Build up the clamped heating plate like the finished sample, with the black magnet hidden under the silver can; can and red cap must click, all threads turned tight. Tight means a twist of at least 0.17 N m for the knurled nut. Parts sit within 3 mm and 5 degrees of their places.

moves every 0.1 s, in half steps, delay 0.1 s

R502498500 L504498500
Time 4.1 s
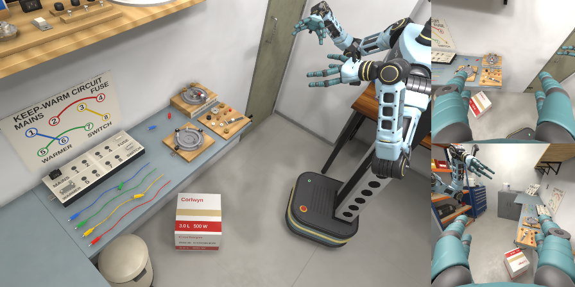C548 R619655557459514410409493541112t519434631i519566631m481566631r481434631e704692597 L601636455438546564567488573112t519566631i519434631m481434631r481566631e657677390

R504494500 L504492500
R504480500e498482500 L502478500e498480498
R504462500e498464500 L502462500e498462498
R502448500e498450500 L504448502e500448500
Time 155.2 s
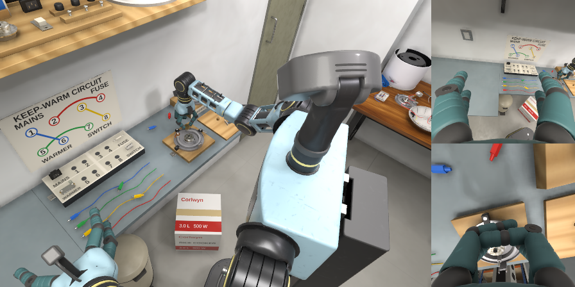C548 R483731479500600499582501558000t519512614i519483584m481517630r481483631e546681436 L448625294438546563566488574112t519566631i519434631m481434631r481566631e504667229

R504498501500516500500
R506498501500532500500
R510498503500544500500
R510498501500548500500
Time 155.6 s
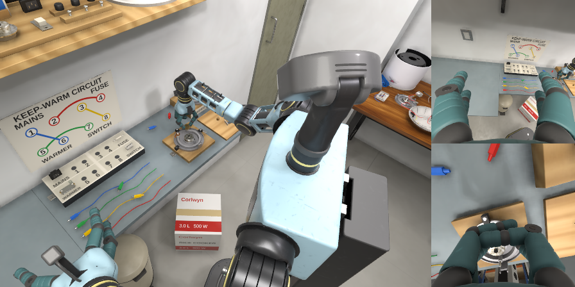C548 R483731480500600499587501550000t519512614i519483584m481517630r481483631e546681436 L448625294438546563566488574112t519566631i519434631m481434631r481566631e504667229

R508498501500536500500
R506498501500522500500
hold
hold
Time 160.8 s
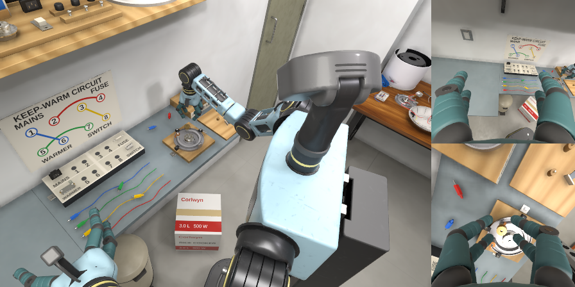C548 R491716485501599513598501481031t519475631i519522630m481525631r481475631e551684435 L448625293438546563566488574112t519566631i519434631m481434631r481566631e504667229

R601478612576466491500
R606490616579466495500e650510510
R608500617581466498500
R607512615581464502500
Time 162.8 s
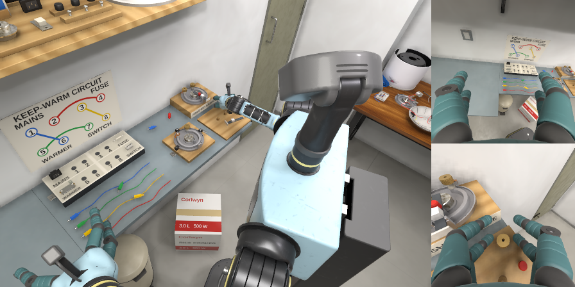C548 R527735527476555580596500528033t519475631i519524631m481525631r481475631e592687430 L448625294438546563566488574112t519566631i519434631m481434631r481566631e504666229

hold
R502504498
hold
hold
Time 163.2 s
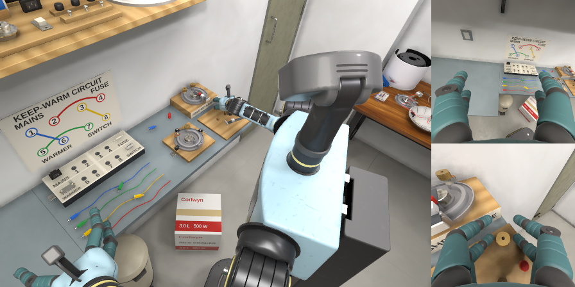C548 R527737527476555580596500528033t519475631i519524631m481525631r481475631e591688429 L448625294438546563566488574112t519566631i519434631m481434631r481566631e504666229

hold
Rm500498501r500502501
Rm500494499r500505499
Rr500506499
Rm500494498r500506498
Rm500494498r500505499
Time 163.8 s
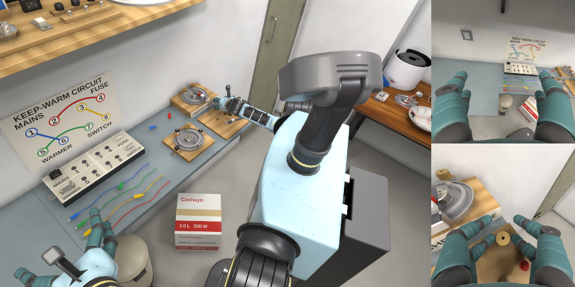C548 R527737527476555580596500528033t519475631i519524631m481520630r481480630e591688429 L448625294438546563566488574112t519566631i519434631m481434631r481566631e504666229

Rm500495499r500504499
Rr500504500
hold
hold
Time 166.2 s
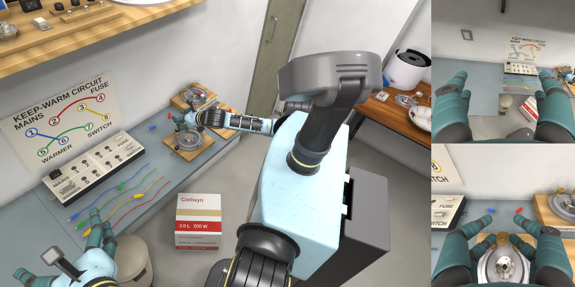C548 R477718468434555551561500579033t519475631i519524631m481518630r481481631e589688431 L448625293438546563566488574112t519566631i519434631m481434631r481566631e504666229

R488542482500494500500
R497522492
hold
hold
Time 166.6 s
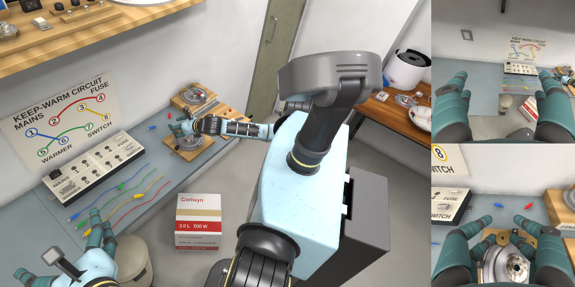C548 R475724466433555550559500580033t519475631i519524631m481518630r481481631e588689429 L448625293438546563566488574112t519566631i519434631m481434631r481566631e504666229

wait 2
R502500500498500502500
R502504500
R502506502497500504500
R502506500
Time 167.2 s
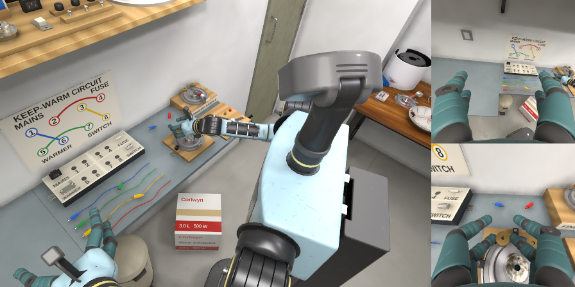C548 R475724466432555549559501580033t519475631i519524631m481518630r481481631e588689429 L448625293438546563566488574112t519566631i519434631m481434631r481566631e504666229

R502506500
R502508500
R502508500
R502510500
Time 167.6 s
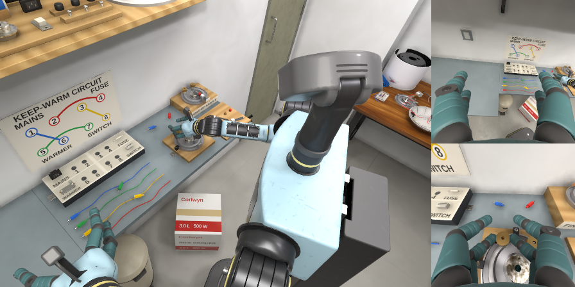C548 R475726466432554549559502580033t519475631i519524631m481518630r481481631e588690428 L448625293438546563566488574112t519566631i519434631m481434631r481566631e504666229

R502510498
hold
hold
hold
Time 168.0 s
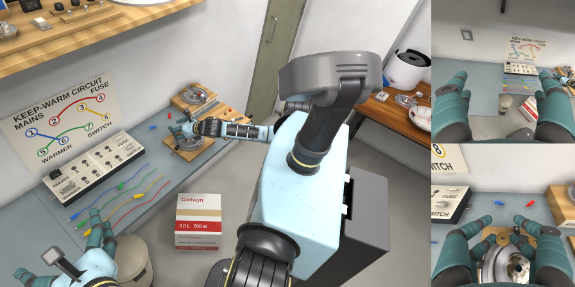C548 R475727466432554549559502580033t519475631i519524631m481518630r481481631e588690427 L448625293438546563566488574112t519566631i519434631m481434631r481566631e504666229

Ri500498501m500503500r500496500
Ri500494499r500497500
Rm500502499r500498499
Ri500494499m500503500r500497500
Ri500494498m500504500r500496500
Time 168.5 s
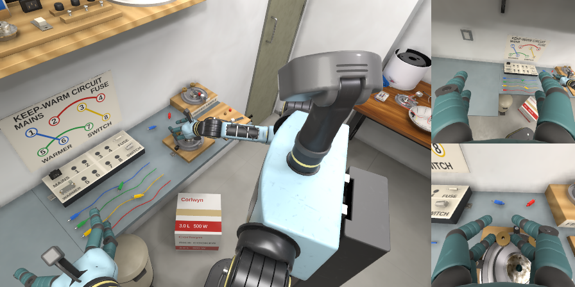C548 R475727466432554549559502580029t519475631i519520630m481520630r481479631e588690427 L448625293438546563566488574112t519566631i519434631m481434631r481566631e504666229

Ri500494498m500503501
Ri500494498
Ri500494498
Ri500494498m500501501
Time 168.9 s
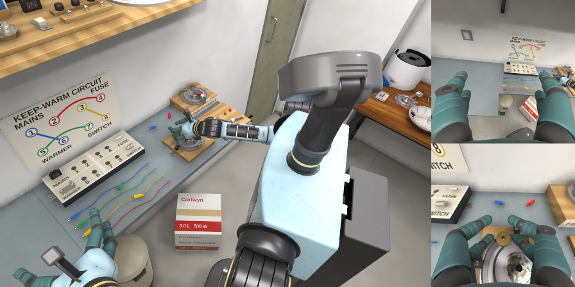C548 R475727466432554549559502580022t519475631i519514628m481523630r481475631e588690427 L448625293438546563566488574112t519566631i519434631m481434631r481566631e504666229

Ri500494498
Ri500494498
Ri500494497
Ri500494497
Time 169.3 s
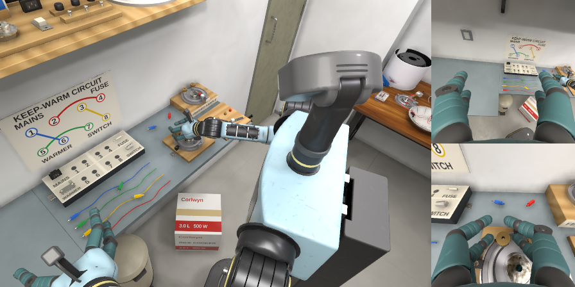C548 R475727466432554549559502580016t519475631i519507626m481524631r481475631e588690427 L448625293438546563566488574112t519566631i519434631m481434631r481566631e504666229

Ri500495497
R502496502497498495500i500493496
R499490504490494486500i500493496
R497484504485482478500i500493496
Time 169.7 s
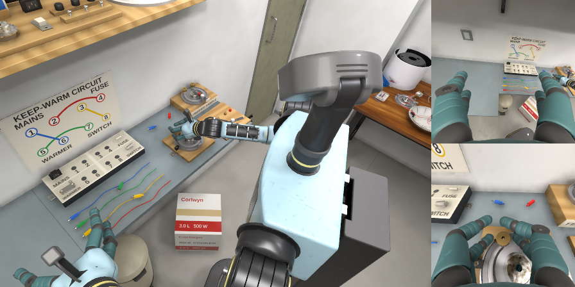C548 R475727466432555548559502581009t519475631i519501623m481524631r481475631e588689429 L448625293438546563566488574112t519566631i519434631m481434631r481566631e504666229

R495482503482464469500i500494496
R494482501483444465500i500494496
R496484501485432465500i500494495
R498488502489422464500i500494495
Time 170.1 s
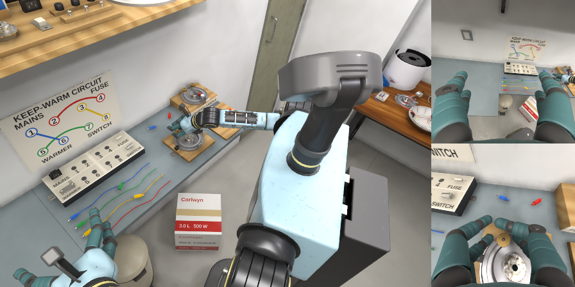C548 R474725466435570529542501591002t519475631i519494618m481524631r481475631e585677445 L448625293438546563566488574112t519566631i519434631m481434631r481566631e504667229

R498490502493416465500i500494495
R498492500497410463500i500494495
R497494495499402464500i500495495
R495496489503396464500i500495495
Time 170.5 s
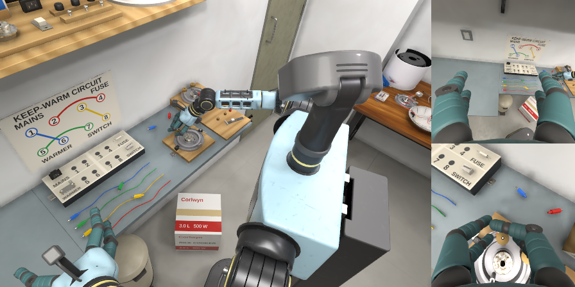C548 R473725465445583499497499600000t519475631i519487613m481524631r481475631e577667453 L448625294438546563566488574112t519566631i519434631m481434631r481566631e504667229

R496496485509392467500i500495495
R498496484514390470500i500495494
R502498484520388471500
R507500483526386473500i500498496
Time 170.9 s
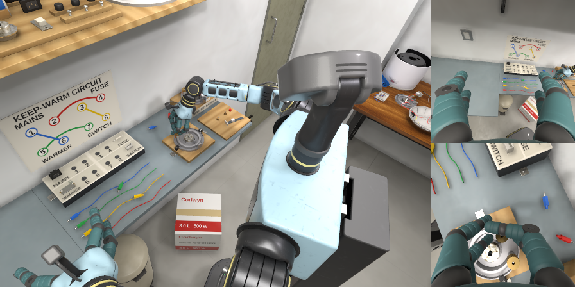C548 R473725463469592478442500582000t519475631i519482607m481524631r481475631e562667453 L448625294438546563566488574112t519566631i519434631m481434631r481566631e504667229

R510500485529384478500i500498497
R514500488535380485500i500499497
R518502490536374489500i500499497
R519502493537372495500i500499497
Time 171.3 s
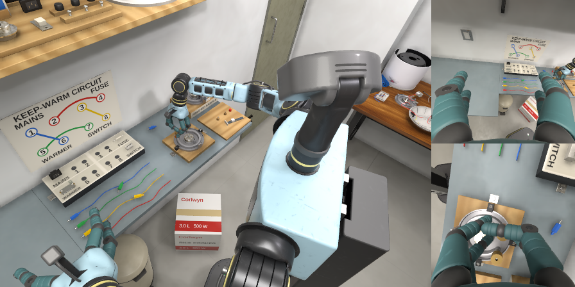C548 R475726461493598482405499530000t519475631i519480604m481524631r481475631e552665452 L448625294438546563566488574112t519566631i519434631m481434631r481566631e504667229

R521502497534370501500i500499497
R522502501526370504500i500499497
R521504505514368504500i500499497
R519506509506374503500i500499497
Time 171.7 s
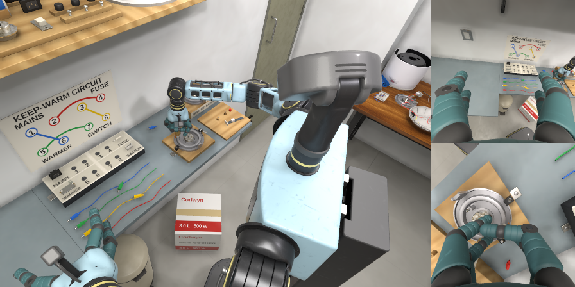C548 R478726461500600498409500459000t519475631i519479601m481524631r481475631e554663453 L448625293438546563566488574112t519566631i519434631m481434631r481566631e504667229

R516512512502382502500
R512516512500408500500i500500497e505488507
R507518507500442500500
R504514503i500500497
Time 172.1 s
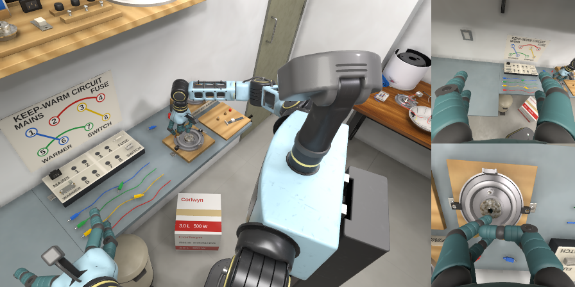C548 R480728462500600500448500414000t519475631i519479598m481524631r481475631e556662454 L448625294438546563566488574112t519566631i519434631m481434631r481566631e504667229

R504510501i500500497
R502504498i500500497
Ri500500497
Ri500500497
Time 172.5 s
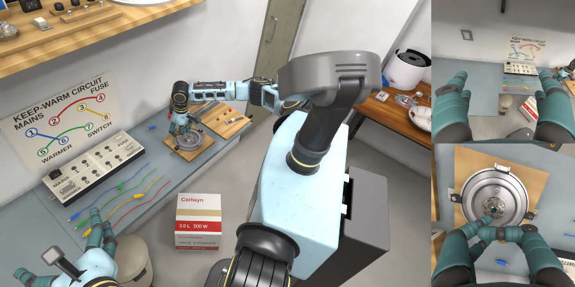C548 R480730463500600500455500411000t519475631i519479594m481524631r481475631e556662454 L448625294438546563566488574112t519566631i519434631m481434631r481566631e504667229

Ri500500497
Rt500506500i500500497m500496500r500504500
Rt500506501i500500497m500493498r500507499
Rt500513496i500500497m500493498
Rt500513495i500500497m500493498r500507498
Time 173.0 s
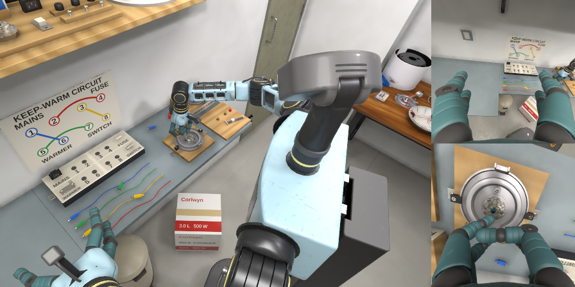C548 R480730463500600500455500411000t519482631i519479590m481520630r481480630e556662454 L448625294438546563566488574112t519566631i519434631m481434631r481566631e504667229

Rt500513495i500500497m500494499r500507499
Rt500512494i500500497r500506499
Rt500512494i500500497r500506498
Rt500511494i500500497m500495499r500506498
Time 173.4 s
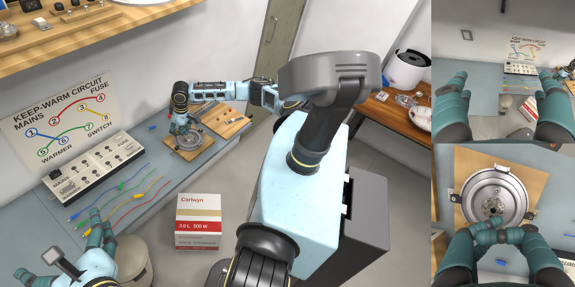C548 R480730463500600500455500411000t519495624i519480587m481518630r481482630e556662454 L448625293438546563566488574112t519566631i519434631m481434631r481566631e504667229

Rt500511493
Rt500510493
Rt500509493m500494498
Rt500508495
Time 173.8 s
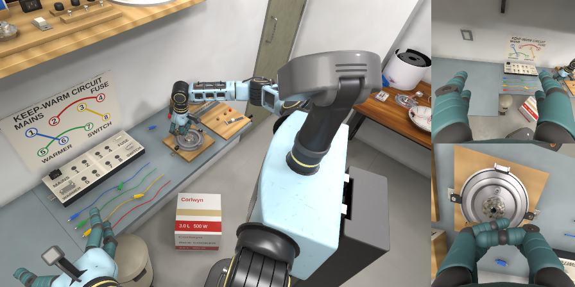C548 R480730463500600500455500411000t519504618i519481584m481518630r481483630e556662454 L448625294438546563566488574112t519566631i519434631m481434631r481566631e504667229

hold
hold
R499498494500546500500
R494498487500590500500
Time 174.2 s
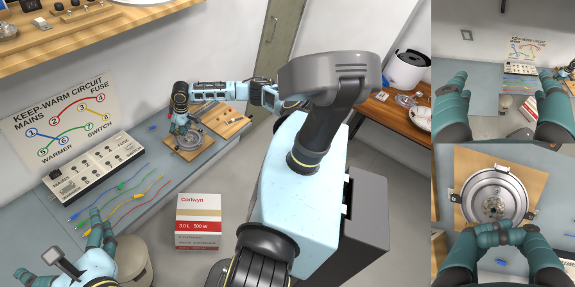C548 R480730462500600500451500413000t519506616i519481584m481518630r481483630e556662454 L448625294438546563566488574112t519566631i519434631m481434631r481566631e504667229

R488500484500626500500
R484500486500640500500
R481500489500646500500
R479500493500648500500
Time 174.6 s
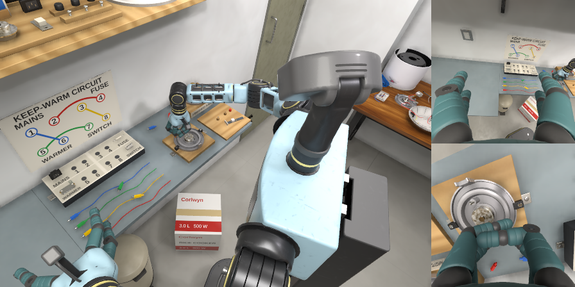C548 R478730460500600500405500467000t519506616i519481584m481518630r481482630e553665452 L448625293438546563566488574112t519566631i519434631m481434631r481566631e504667229

R478500499502648500500
R479500503502648500500
R481500507502646500500
R482500512500646500500e478510483
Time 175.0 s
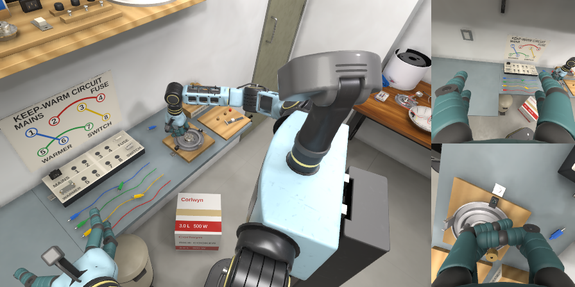C548 R474730461501600500412500547000t519506616i519481584m481518630r481482630e549668449 L448625293438546563566488574112t519566631i519434631m481434631r481566631e504667229

R486500516500648502500e480506487
R489498519502648502500
R495500521502648500500
R499500522502646500500
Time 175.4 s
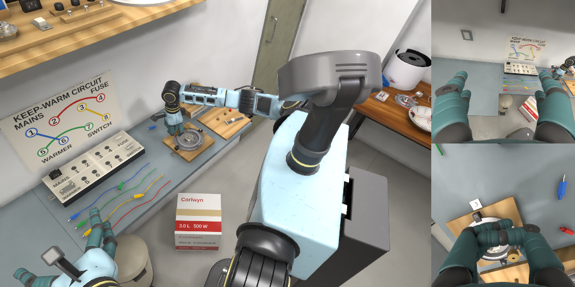C548 R472730463500600500473500596000t519506616i519481584m481518630r481482630e546669447 L448625293438546563566488574112t519566631i519434631m481434631r481566631e504667229

R503500523500646500500
R507500521502646500500
R513500520502648500500
R518500517502648500500
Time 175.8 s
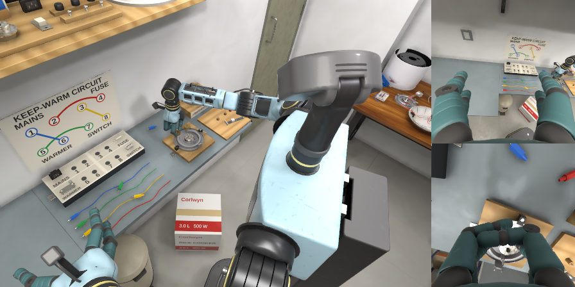C548 R472730467500600500551500586000t519506616i519481584m481518630r481482630e546671445 L448625293438546563566488574112t519566631i519434631m481434631r481566631e504667229

R520500513500648500500e511514495
R523500509500640500500
R517500507500602500500
R512500502502558500500
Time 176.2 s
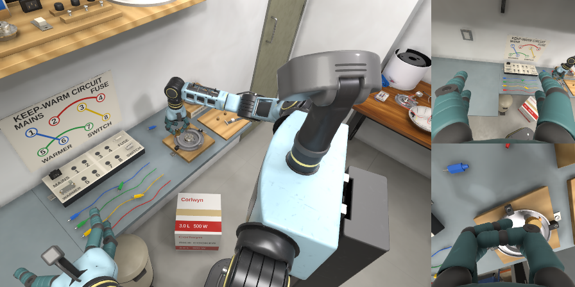C548 R475730469500600499596500527000t519506616i519481584m481518630r481482630e548674444 L448625294438546563566488574112t519566631i519434631m481434631r481566631e504667229

hold
hold
hold
hold
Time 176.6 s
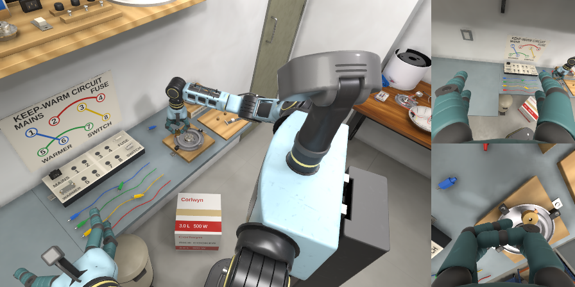C548 R476730469500600500599500517000t519506616i519481584m481518630r481482630e548674444 L448625293438546563566488574112t519566631i519434631m481434631r481566631e504667229

hold
Rt500507496m500504500r500496500
Rm500503499r500497499
Rt500507496i500498500r500497499
Rt500507496m500504500r500496500
Rt500507496m500505501r500495501
Rt500507496i500497500
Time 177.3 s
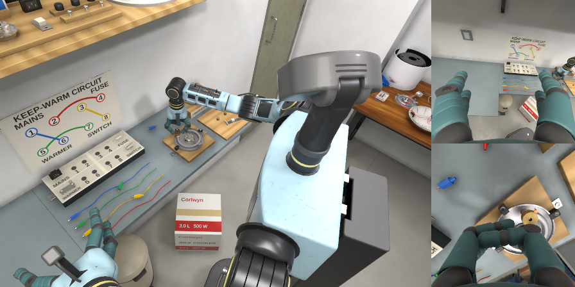C548 R476730469500600500599500517000t519509615i519482583m481522629r481477630e548674444 L448625293438546563566488574112t519566631i519434631m481434631r481566631e504667229

R502498500t500507495m500503501r500497501
Ri500497500m500502501
Rt500507495r500499501
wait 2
R494498497500452500500
R487498494500404500500
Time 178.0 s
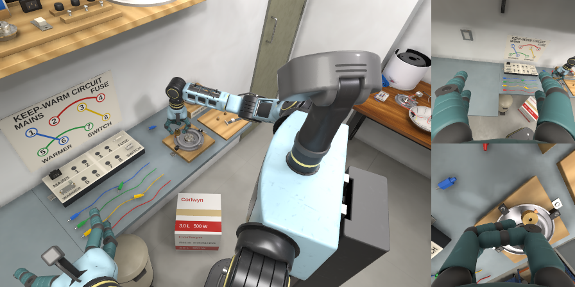C548 R476730469500600500598500518000t519510614i519483583m481526631r481474631e548674444 L448625293438546563566488574112t519566631i519434631m481434631r481566631e504667229

R483498489500366500500
R482498483498350500500
R487500480500344500500
R491500477498342500500
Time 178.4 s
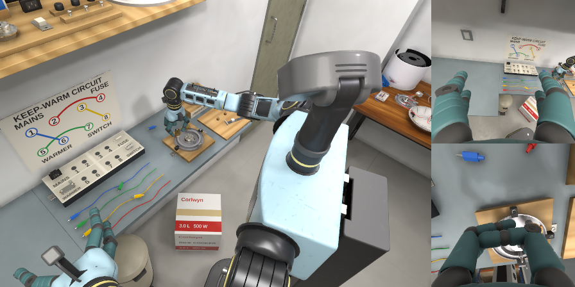C548 R473730467500600500563500577000t519510614i519483583m481526631r481474631e546672445 L448625294438546563566488574112t519566631i519434631m481434631r481566631e504667229

R498498475500342500500e502482512
R501498476498342500500e506482515
R507498477498342500500
R511500477498344500500
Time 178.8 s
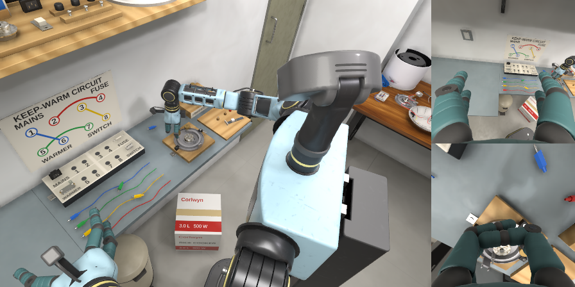C548 R472730464500600501481500598000t519510614i519483583m481526631r481474631e547669447 L448625293438546563566488574112t519566631i519434631m481434631r481566631e504667229

R517498480498344500500
R521500483498344500500
R524498487498342500500
R527500492498342500500
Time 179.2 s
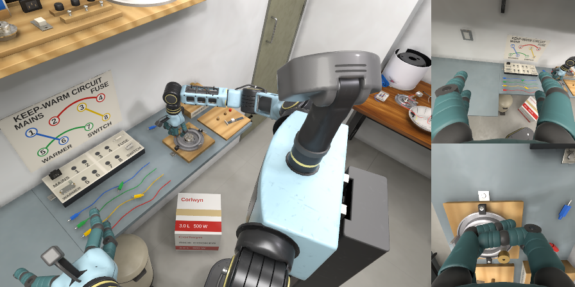C548 R474730461500600500413500549000t519510614i519483583m481526631r481474631e550667450 L448625293438546563566488574112t519566631i519434631m481434631r481566631e504667229

R527498498498342500500
R528500504500342500500
R525498510500342500500
R523498511500342500500e514476516
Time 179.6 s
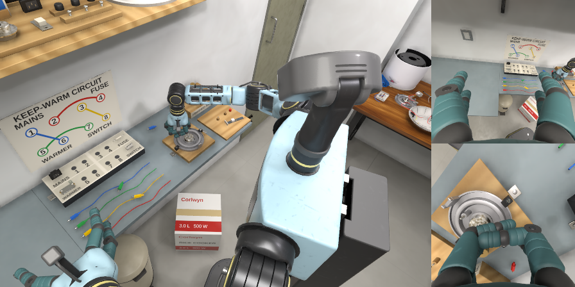C548 R478730460500600500406500465000t519510614i519483583m481526631r481474631e554665453 L448625293438546563566488574112t519566631i519434631m481434631r481566631e504667229

R520498517500342500500
R515498520500342500500
R511498524500342500500
R504498525500342498500
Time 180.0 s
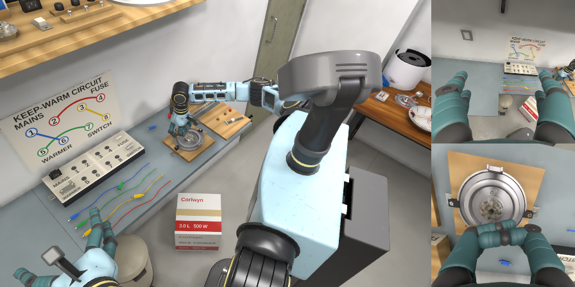C548 R481730463500600500467500406000t519510614i519483583m481526631r481474631e556661455 L448625294438546563566488574112t519566631i519434631m481434631r481566631e504667229

R499500524500342498500
R493500523500342500500
R489500521500342500500
R488498516500350500500
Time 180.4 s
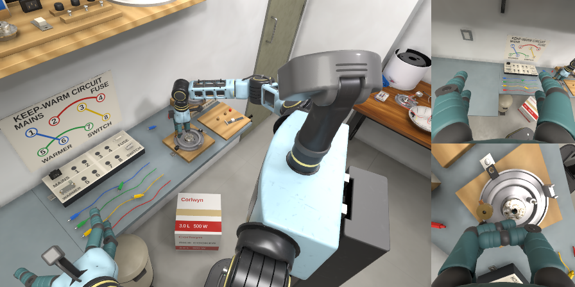C548 R480730467500600500551500414000t519510614i519483583m481526631r481474631e554660455 L448625294438546563566488574112t519566631i519434631m481434631r481566631e504667229

R490498511500390500500
hold
hold
hold
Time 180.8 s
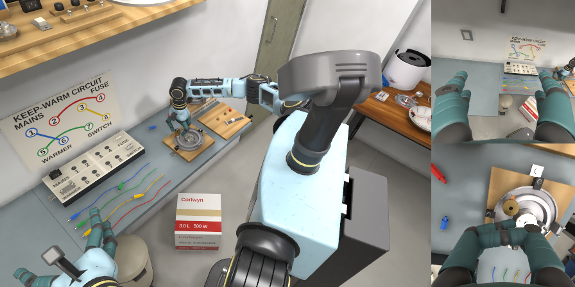C548 R478730469500600500590499455000t519510614i519483583m481526631r481474631e552659454 L448625294438546563566488574112t519566631i519434631m481434631r481566631e504667229

hold
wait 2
Rm500497501r500503501
Rm500493499r500508499
Rm500493499
